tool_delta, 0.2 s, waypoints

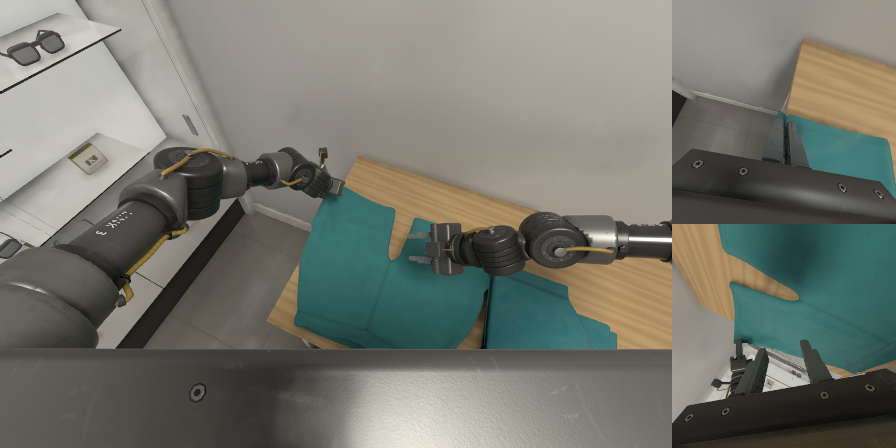R 199 599 305, -48 77 42, 4 50 -87, 45. L -12 686 579, 23 79 57, 93 0 -37, 4. Base. Head 0 58. Camera 757, 0 85 53, 100 0 0

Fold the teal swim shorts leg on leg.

R503502497500500501500 L507523505498501503496 B500500513
